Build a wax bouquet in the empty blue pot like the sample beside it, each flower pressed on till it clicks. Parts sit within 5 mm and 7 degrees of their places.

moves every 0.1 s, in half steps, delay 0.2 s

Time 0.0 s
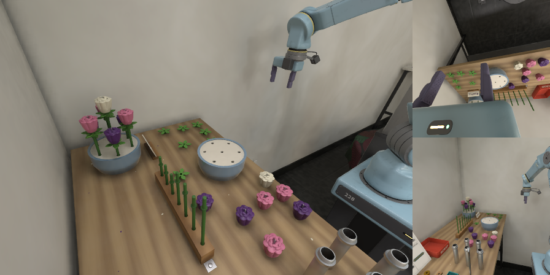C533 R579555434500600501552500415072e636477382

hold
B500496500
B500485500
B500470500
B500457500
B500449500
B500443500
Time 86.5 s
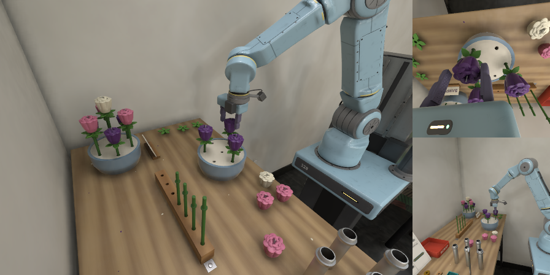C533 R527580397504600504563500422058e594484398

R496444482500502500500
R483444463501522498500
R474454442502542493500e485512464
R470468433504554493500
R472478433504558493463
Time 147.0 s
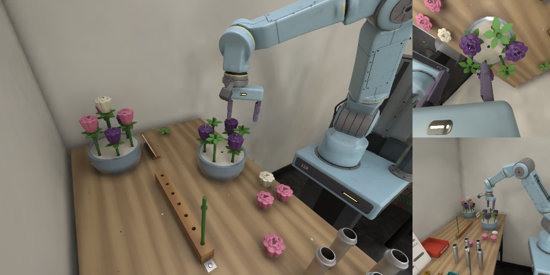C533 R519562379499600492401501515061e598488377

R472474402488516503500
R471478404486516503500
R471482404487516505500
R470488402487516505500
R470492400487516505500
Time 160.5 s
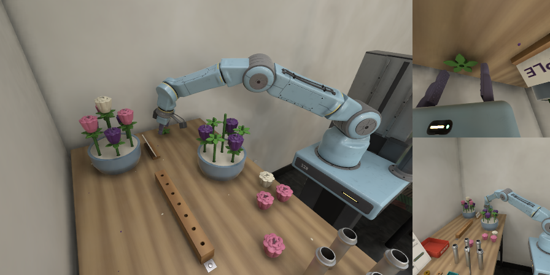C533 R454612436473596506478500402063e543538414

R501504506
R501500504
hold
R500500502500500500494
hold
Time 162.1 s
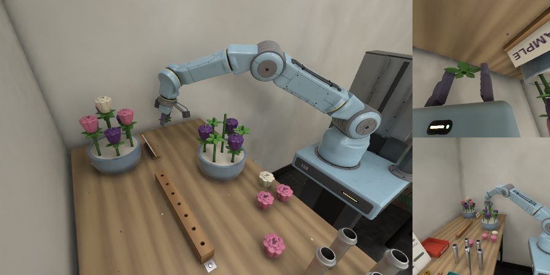C533 R458597433473596506479500402052e548528412

R556424450500494500500
R559428447
R565434445500496498500
R567438443500494498500
R568442439500494498500
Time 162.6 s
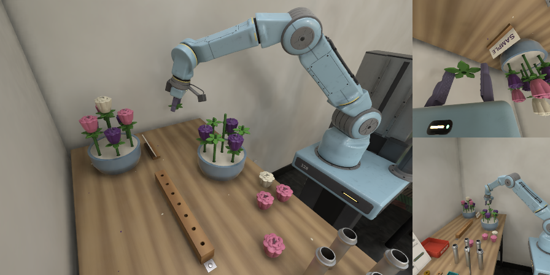C533 R471577421472596505483500401052e563506403

R570446438500496500500
R571452436500496500500
R573454435500494498500
R575458435
R575464435500496498500
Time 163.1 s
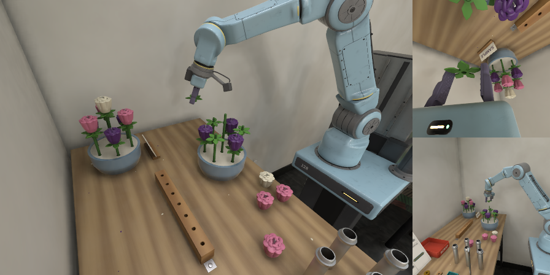C533 R492560403472596503488500401052e583491396

R574472433500496500500
R571484436500496500500
R561502446
R543518463
R520526481
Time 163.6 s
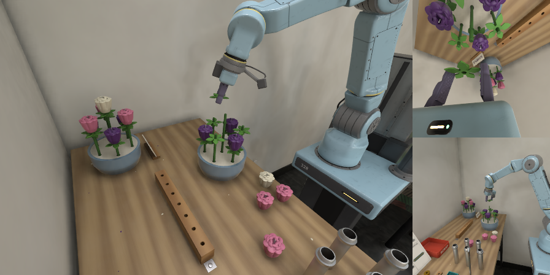C533 R512553385472596502492500400052e602481394

R506524492
R502514500
R500506500
R500500500
hold
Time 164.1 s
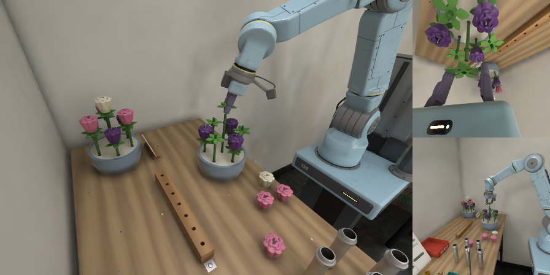C533 R516558381473596502492500400052e606480393

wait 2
R498504499
R497508497
R497510497
R498510499
R498512499
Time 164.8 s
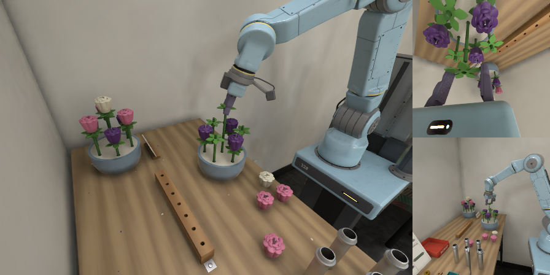C533 R515559381473596502492500400052e605480393

R500512500
R500510500
R500510500
R500510500
R500510500
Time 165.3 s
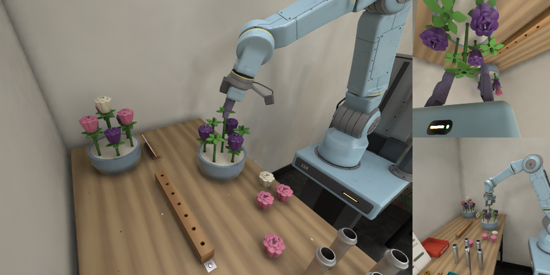C533 R515562381472596502492500400052e604481392

R500510500
R500510500
R500510500
R500510500
R500512500
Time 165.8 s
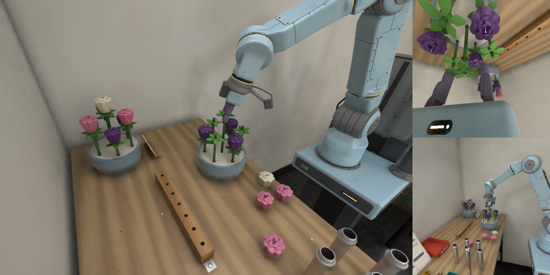C533 R515565381473596502492500400052e603481391

R500512502
R500510502
R500510500
R500510500
hold
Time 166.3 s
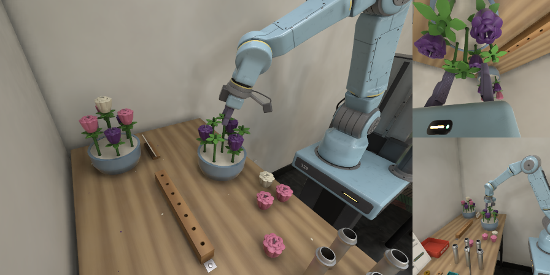C533 R515568381472596502492500400052e602482391

hold
hold
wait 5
R500500500500500500512
hold
hold
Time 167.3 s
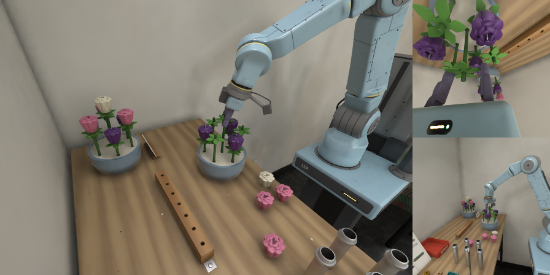C533 R515569381473596502492500400052e601482391

hold
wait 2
R499490494
R500476490
R504464491
R510458491
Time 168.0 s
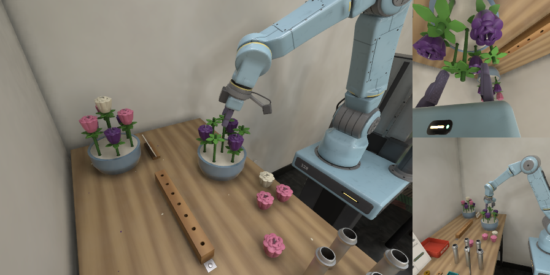C533 R515569381473596502492500400064e602482391

R529470477499502496500
R554490460500504490495
R570512448500506484500
R577526443497510480500
R579540444497512478500
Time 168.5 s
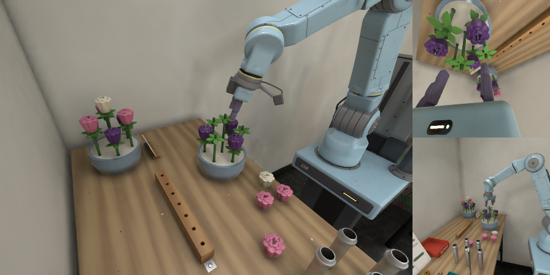C533 R520560376474597502491500400064e608480391

R580546446496510476500
R575552445496510476500
R572558448496512476500
R568566451496512476500
R564570456494510477500
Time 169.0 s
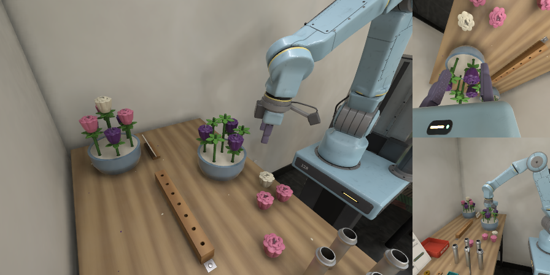C533 R542571359496600501481500402059e610480387

R553578463495510479500
R542582469495508481500
R528578479495506489500
R514564490497502495500
R506544499
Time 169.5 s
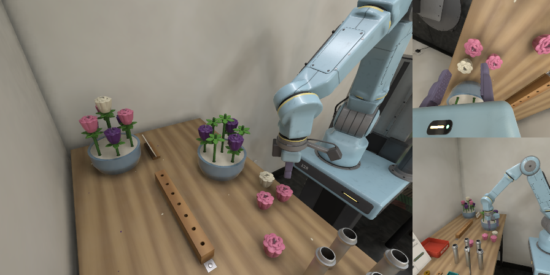C533 R558591348516599496471501404059e604485378

R500528500
R500514500
hold
hold
hold
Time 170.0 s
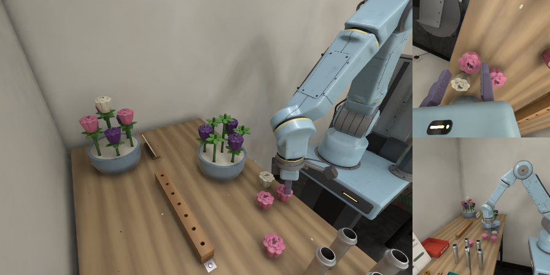C533 R560602347518598495470500405059e598489373

hold
R500508498
R500520498
R500536500
R501542504500502500500
R501530506
R501512506500500500482
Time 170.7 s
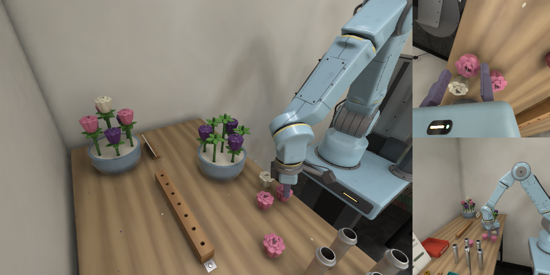C533 R560606347518598495470500405059e596491372

R501504504
hold
R500502500
hold
hold
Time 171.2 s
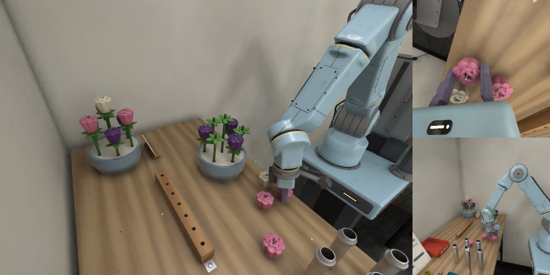C533 R560610348518598495470500405046e593493371

R500488500500500500493
R500470500500500500504
R495442505
R489422513500502500500
R479410524500504500500
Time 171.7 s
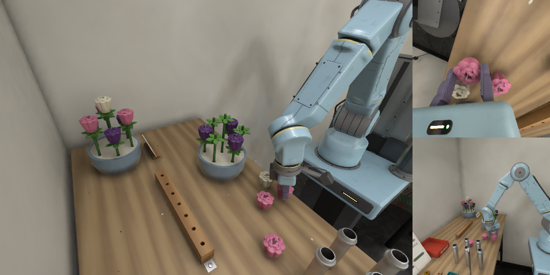C533 R560606348518598495470501405045e595492372

R471408534500506500500
R463412542500508500500
R458416547500508500500
R453422552500506500500
R450428557500506500500
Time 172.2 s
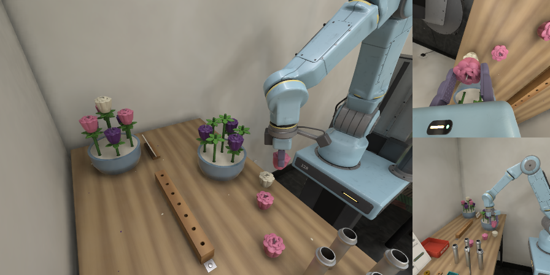C533 R553582356518598494465500406045e604483383

R447434560500506500500
R443440563500506500500
R441450563500506500500
R445464561500506500500
R455486552
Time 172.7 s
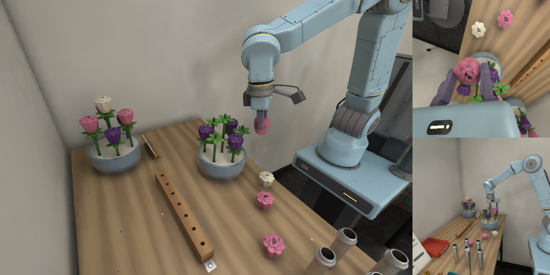C533 R538564373517598493459500409045e604481391

R468506538
R482518519
R493520506
R500514500
hold
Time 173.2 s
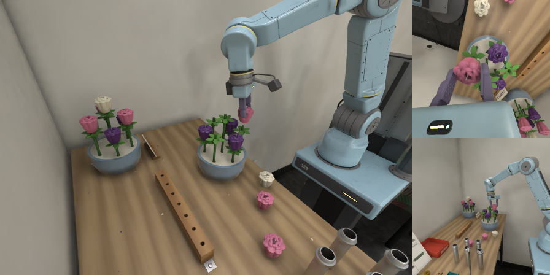C533 R529563383517598493458501409045e597483393

hold
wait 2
R500502500
R500506500
R500510502
R500510502
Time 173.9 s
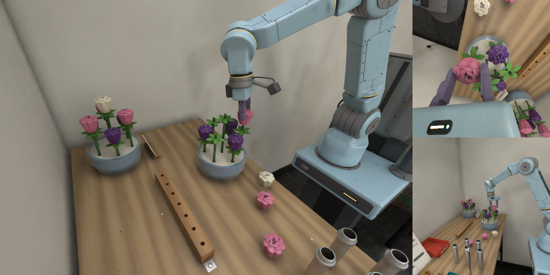C533 R530564383517598493458501409045e597484393

R500510500
R500510500
R500512500
R500512500
R500508500
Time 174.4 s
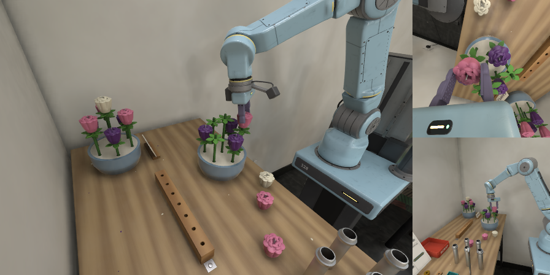C533 R530567383517598493458501409045e596484393

hold
R500500500
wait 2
R500508500
R500514500
R500516500
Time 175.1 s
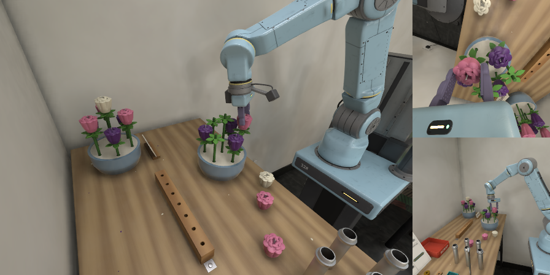C533 R530569383517598493458501409045e595484392

R500522500
hold
hold
hold
R500508498
R500500498496500501513
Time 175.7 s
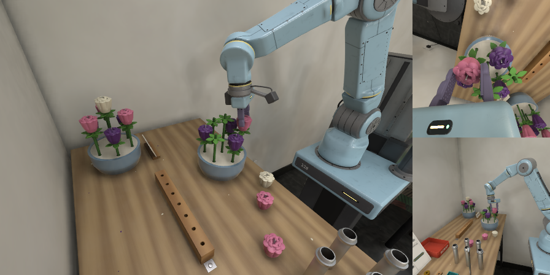C533 R530570383517598494457502410045e595485392

R501498498
hold
R500498500
hold
hold
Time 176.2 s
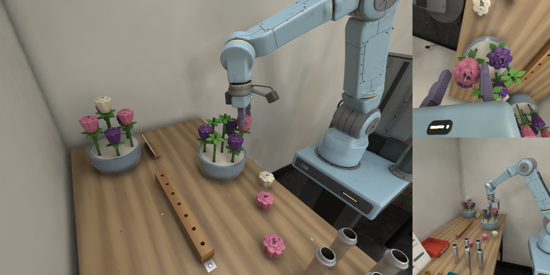C533 R530570383517598492457500410058e595485392

hold
hold
hold
hold
R499490494
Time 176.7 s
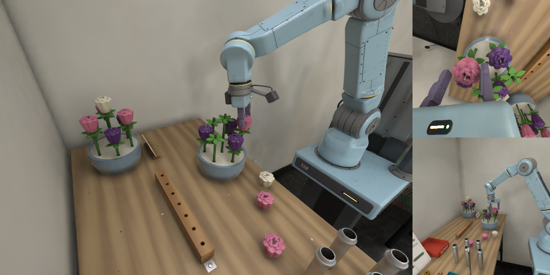C533 R530570383517598492457500410058e595485392

R496476491
R499462488
R504458483500502500500
R513474458500516500500
R519498432500534498500
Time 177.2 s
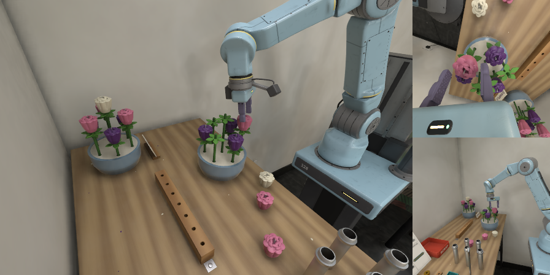C533 R529564381517598492457500410058e596484393

R522522419500548498500
R522540419500556500500
R521550425500560500500
R519556432500562500500e510510454
R515562441500560500500
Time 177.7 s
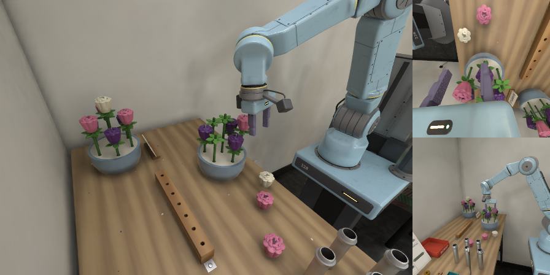C533 R534567362513598486426500433058e600484387

R514572445500560500500
R510582456498560500500
R508588465498556500500
R503584479500542500500
R502574489500524500500
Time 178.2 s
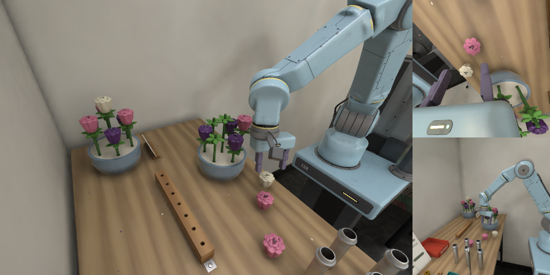C533 R538587347503598481401500483058e601488374

R501552498500510500500
R500530502
R500514500
hold
R500500500
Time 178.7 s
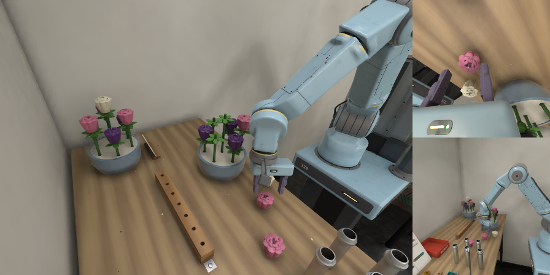C533 R538602345500598481400500499058e596494366

hold
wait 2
R500510500
R498522500
R500536500500502502500
R502542501
